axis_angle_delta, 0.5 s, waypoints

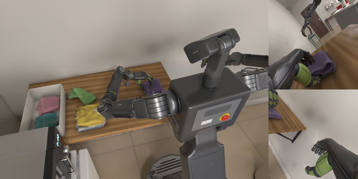R 418 -314 1000, 24 9 -97, 89 36 26, 53, tips 15 13 125, 21 80 125, 4 80 125, -12 81 121, -27 83 110. L 465 104 936, -4 -40 -92, 8 91 -40, 45, tips 15 -17 124, 21 -77 125, 4 -77 125, -13 -76 122, -28 -78 109. Base. Camera -444 442 1863, 68 -19 -71, -29 -95 -3

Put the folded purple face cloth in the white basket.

right position: 0.0 0.0 0.0; gripper: 5.2; thumb: 0.0 0.0 0.0; index: 0.0 0.0 0.0; middle: 0.0 0.0 0.0; little: 0.0 0.0 0.0
left position: 0.2 1.6 0.7; rotation: 1.00 -0.08 0.01 4.4; gripper: 4.4; thumb: 0.0 0.0 0.0; index: 0.0 0.0 0.0; middle: 0.0 0.0 0.0; ring: 0.0 0.0 0.0; little: 0.0 -0.1 0.0
base: 0.0 0.0 0.0
